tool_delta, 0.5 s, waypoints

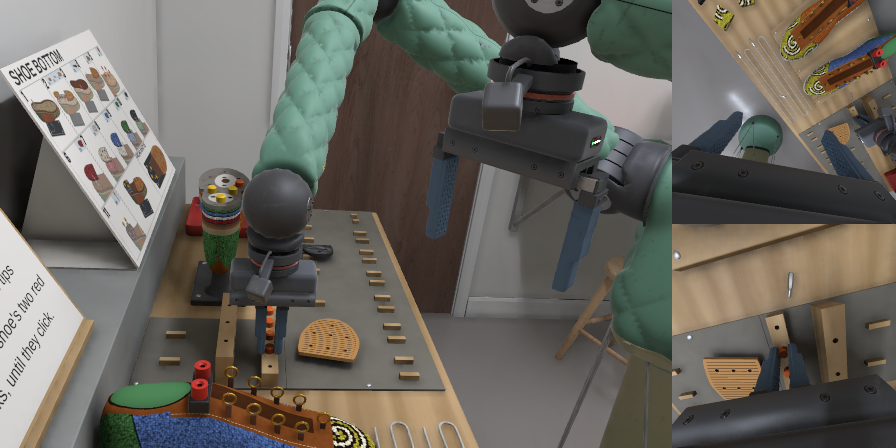R -45 489 699, 0 100 0, -99 0 -11, 13. L 157 207 461, 0 100 0, -74 0 68, 110. Camera 524, 4 40 92, 100 -10 0

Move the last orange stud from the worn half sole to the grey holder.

R499500487500500500512 L500500500500500500500
